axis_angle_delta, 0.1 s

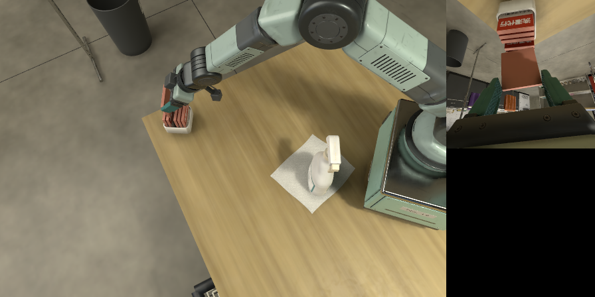R 696 7 188, 62 6 -78, -24 96 -12, 71. Camera 299 418 1035, 21 -33 -92, -94 -33 -10

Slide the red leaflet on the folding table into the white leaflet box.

position: -0.3 0.3 -0.7; rotation: -0.05 0.20 0.98 0.2; gripper: 6.9
